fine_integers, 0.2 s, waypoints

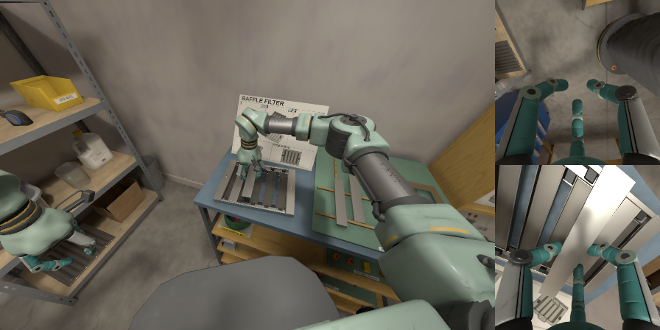R 577 -108 930, 0 0 -100, 39 92 0, 39, tips 0 -35 147, 22 12 145, -18 12 146. L 332 362 1004, 1 0 -100, -17 -99 0, 34, tips 0 25 147, 22 -12 146, -21 -13 147. Base. Camera 108 -13 1432, 72 -14 -68, -18 -98 0
57668,-10757,93033,-6307,-30773,57,3900,0,-3484,14681,2242,1196,14512,-1848,1238,14558,33161,36224,100396,31294,-2704,80,3395,0,2525,14697,2176,-1249,14643,-2118,-1251,14666,0,0,0

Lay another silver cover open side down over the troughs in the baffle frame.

57733,-10728,91610,-6234,-30830,4,2368,0,-2252,14302,2199,829,14420,-1553,172,14267,33181,36190,100407,31277,-2637,49,3381,0,2537,14698,2150,-1241,14695,-2148,-1252,14697,16,12,-1
